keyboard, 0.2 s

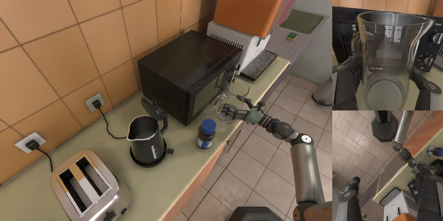R 613 257 377, 0 100 0, -100 0 1, 126, tips 0 -75 145, 23 74 147, 0 74 147, -23 74 147. L 320 630 550, -68 5 73, 74 1 68, 99, tips 0 56 146, 23 -58 147, 0 -60 147, -23 -62 148. Camera 1675, -2 78 63, 100 2 0

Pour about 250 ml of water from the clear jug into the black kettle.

L> a5 r32 s4 q1 j1 x15
